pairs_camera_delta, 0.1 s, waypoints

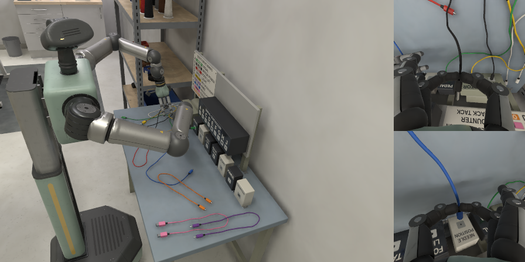R -88 47 1555, -2 50 86, -44 -78 45, 0, tips 0 -11 129, 23 78 145, 0 7 131, -23 84 143. L -187 -145 1636, 15 82 55, -21 -51 83, 0, tips 0 10 129, 23 -78 145, 0 -7 131, -23 -77 145. Base. Camera 1020, 8 -81 -59

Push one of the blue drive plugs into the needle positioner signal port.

R: position x=+11 y=-5 z=+24 rotation rx=+2.1 ry=+3.6 rz=+3.1 thumb thumb_x=+0 thumb_y=+14 thumb_z=-9 index index_x=+0 index_y=+1 index_z=-1 middle middle_x=+0 middle_y=-21 middle_z=-15 ring ring_x=+0 ring_y=+4 ring_z=-3 | L: position x=+0 y=+0 z=+0 rotation rx=-0.3 ry=+0.1 rz=+0.0 thumb thumb_x=+0 thumb_y=-13 thumb_z=-9 middle middle_x=+0 middle_y=+21 middle_z=-16 | base forward=+0 left=+0 turn_left=+0.0
